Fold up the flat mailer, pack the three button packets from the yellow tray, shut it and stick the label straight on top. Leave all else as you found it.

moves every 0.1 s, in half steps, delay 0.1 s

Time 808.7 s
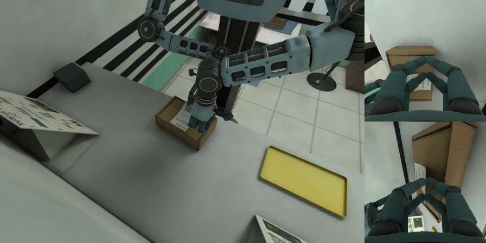C555 R512634369451556433533583545000t518495631i519507631m481505630r481493630e469593436 L518627339499600497441497419000t519509630i519496631m481497630r481510631e588541338

hold
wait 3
R499500503
R497500504t500508496i500486493m500492496r500509495 L499498503
hold
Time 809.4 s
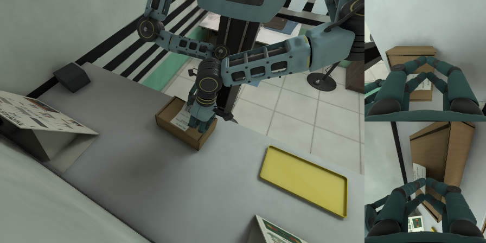C555 R512635370452558434534582546000t518495631i519507631m481505630r481493630e469593436 L518627339499600497441497419000t519509630i519496631m481497630r481510631e588541338

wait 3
Li500503498
hold
Lm500504498
L490502507
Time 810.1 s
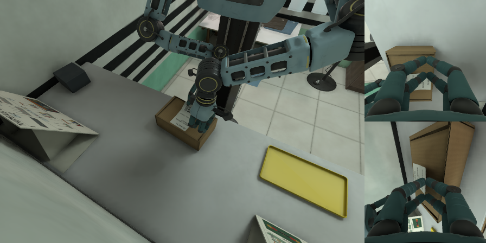C555 R512635370452558434534582546000t518495631i519506631m481505630r481493629e468593436 L517627339499600497441497419000t519509630i519495630m481497630r481510631e588541338

L477504517
L462510530
L449512539m500504499
L440514544
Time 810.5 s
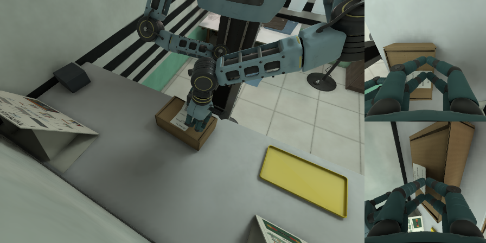C555 R512635370452558434534582546000t518495631i519506631m481505630r481493629e468593436 L514628341499600497441497419000t519509630i519495630m481497630r481510631e585541339

L436516546
L443520542
Rr500508496 L454526536
L469532526
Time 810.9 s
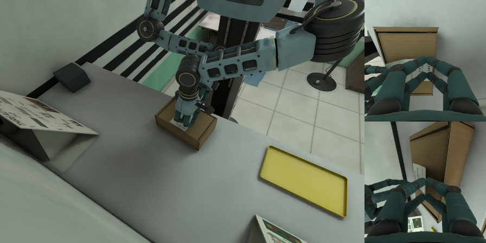C555 R511635370452558434534582546000t518495631i519506631m481505630r481493629e468593436 L505631348499600497441497419000t519509630i519495630m481497631r481510631e576544342

L484534516
L493536508
L499536503
L501530502
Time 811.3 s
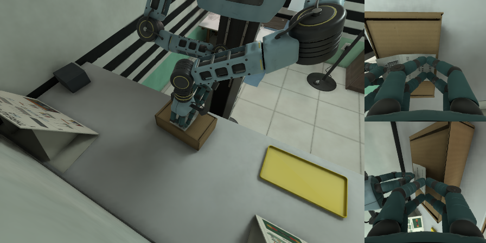C555 R511635370452558434534582546000t518495631i519506631m481505630r481493629e468593436 L501637350499600497442497419000t519509630i519495630m481497631r481510631e571549345

hold
Lm500503498
hold
Lt500496499i500506498m500505498r500494498
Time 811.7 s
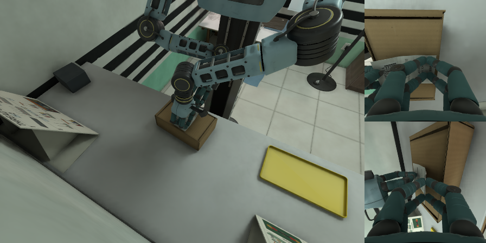C555 R512635370452557434534582546000t518495631i519506631m481505630r481493629e468593436 L501638350498600497442496419000t519508630i519495630m481497630r481510630e571550345

Lt500493497i500511495m500510495r500489495
Rr500507497 Lt500492497i500513494m500511494r500488495
Rt500504498i500494497m500496498r500503498
Rt500499500i500501500m500501500r500499500 Lm500511495
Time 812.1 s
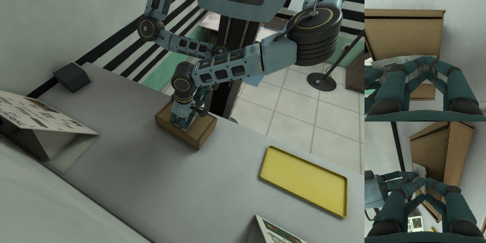C555 R512635370452557434534582546000t518494631i519506631m481506630r481493629e468593436 L501638350498600497442496419000t519507630i519496630m481498630r481509630e571550345

Rt500498500i500503500m500502500r500498500 Lt500498501i500499501m500498501r500498501
Rt500496500i500504500m500504500r500496500 Li500500501
Rt500489500i500510500m500510500r500490501 Lt500497501
Rt500491500i500511500r500491501 L503512501r500497501
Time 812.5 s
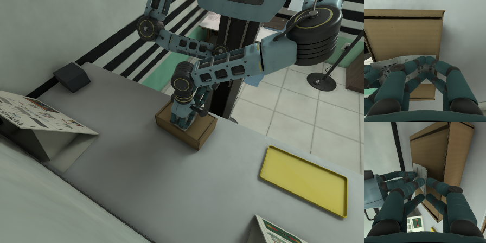C555 R512635370452557433534582546002t518491631i519509631m481509630r481490630e468593436 L501638350498600497442496419000t519507631i519495631m481496630r481509630e571550345

Ri500510500m500506501r500495501 Lr500496500
Ri500507500m500503501 Lt500499500i500501500r500499500
Lt500496498i500507497m500506497r500495497
Lt500493497i500511495m500511495r500490495
